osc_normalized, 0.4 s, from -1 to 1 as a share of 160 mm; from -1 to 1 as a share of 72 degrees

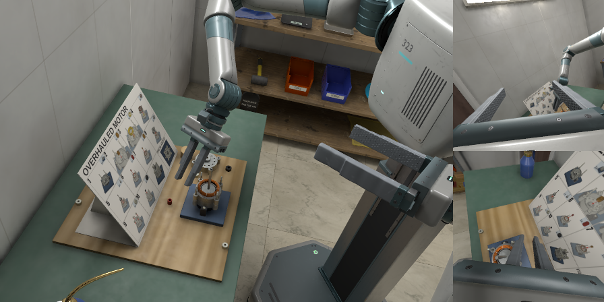R 581 -182 947, 46 29 -84, 54 -84 1, 24. L 460 188 1391, 48 -87 -7, -85 -45 -27, 128. Base. Camera 840 540 1783, -34 -65 -68, -93 35 13

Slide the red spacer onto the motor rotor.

[0.154, -0.056, -0.257, 0.002, -0.008, 0.160, 0.62, 0.000, 0.000, 0.000, 0.000, 0.000, 0.000, -1.00, 0.000, 0.000, 0.000]
